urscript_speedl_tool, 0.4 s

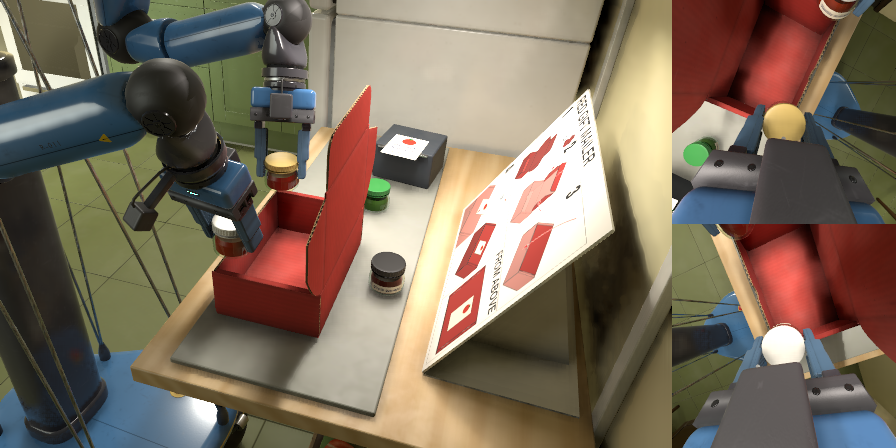R -116 408 584, 18 93 33, 89 -1 -46, 53. L -67 408 758, -1 92 -39, -100 0 3, 53. Base. Camera 547, 2 56 83, 100 -4 0

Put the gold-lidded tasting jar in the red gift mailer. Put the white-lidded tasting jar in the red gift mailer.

speedl(in_tool([0.041, 0.105, 0.142, 0.14, -0.02, -0.36]), a=5) # right
rq_move(146) # right
speedl(in_tool([0.028, -0.106, 0.142, -0.21, -0.02, 0.50]), a=5) # left
rq_move(146) # left
set_base([0.000, 0.000, 0.000])
